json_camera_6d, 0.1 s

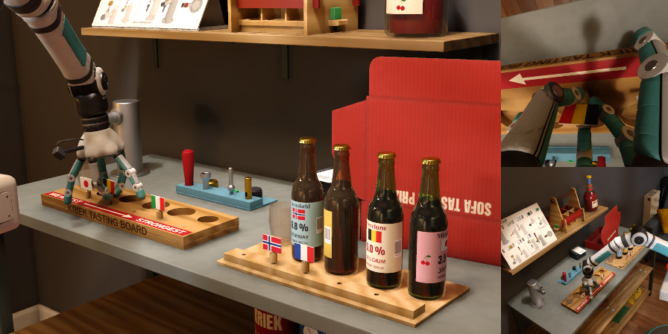R -317 59 1673, 15 96 23, 26 -26 93, 9, tips 0 -13 146, 90 -30 144, 7 10 146, -8 10 146, -90 -29 144. Camera 510, -2 -97 -24
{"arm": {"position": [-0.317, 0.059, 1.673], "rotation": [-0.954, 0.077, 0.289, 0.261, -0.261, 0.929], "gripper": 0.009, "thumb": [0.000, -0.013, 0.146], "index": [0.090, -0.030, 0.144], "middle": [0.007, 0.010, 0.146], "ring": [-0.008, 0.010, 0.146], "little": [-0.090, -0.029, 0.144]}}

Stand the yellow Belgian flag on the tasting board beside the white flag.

{"arm": {"position": [-0.317, 0.068, 1.676], "rotation": [-0.954, 0.077, 0.289, 0.261, -0.260, 0.930], "gripper": 0.000, "thumb": [0.000, -0.011, 0.145], "index": [0.089, -0.030, 0.145], "middle": [0.006, 0.008, 0.145], "ring": [-0.007, 0.008, 0.145], "little": [-0.089, -0.029, 0.145]}}
